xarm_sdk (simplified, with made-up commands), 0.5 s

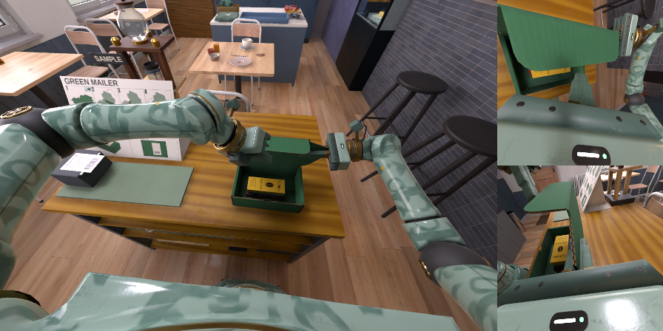R 516 -133 949, 5 97 -25, 100 -2 9, 2. L 426 -13 1014, 25 -60 -76, -31 -79 53, 0. Base. Head 6 53. Camera 147 7 1346, 60 6 -80, 10 -100 0
right.set_servo_cartesian([515.9, -133.0, 948.9, 159.5, -74.7, 108.5])
right.set_gripper_position(19)
left.set_servo_cartesian([425.9, -12.5, 1013.5, 145.2, -22.6, -6.1])
left.set_gripper_position(0)
base.move(0.0, 0.0, 0.0)
head.move(5.7, 52.7)

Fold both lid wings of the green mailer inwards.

right.set_servo_cartesian([517.7, -131.9, 948.6, 160.9, -74.8, 107.1])
right.set_gripper_position(204)
left.set_servo_cartesian([431.4, 65.9, 1016.1, 152.5, -31.9, -28.2])
left.set_gripper_position(278)
